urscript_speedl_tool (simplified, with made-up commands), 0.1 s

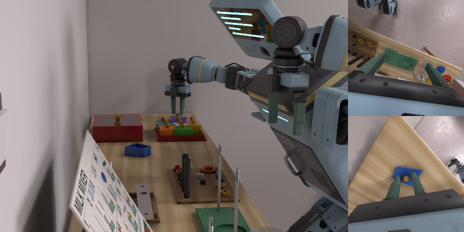R 21 504 2357, 0 100 0, 87 0 -49, 30. L 256 279 1179, 0 100 0, 27 0 -96, 110. Base. Camera 537, 0 22 98, 100 -1 0

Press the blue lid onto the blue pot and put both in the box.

right: speedl(in_tool([0.000, -0.005, 0.027, 0.00, 0.00, 0.00]), a=5)
right: rq_move(184)
left: speedl(in_tool([0.000, 0.000, 0.000, 0.00, 0.00, 0.00]), a=5)
left: rq_move(0)
set_base([0.000, 0.000, 0.00])
